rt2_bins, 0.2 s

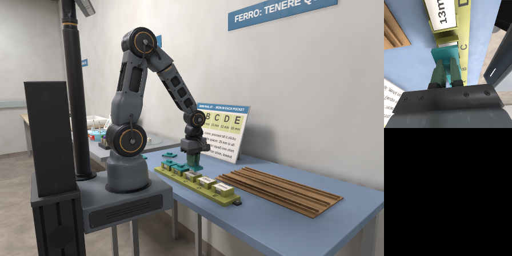R 337 19 82, 0 8 -100, -99 -12 -1, 13. Base. Camera -182 -823 395, 52 84 -17, 85 -53 -2

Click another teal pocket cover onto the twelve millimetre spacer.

0 125 126 122 129 128 128 239 128 128 128
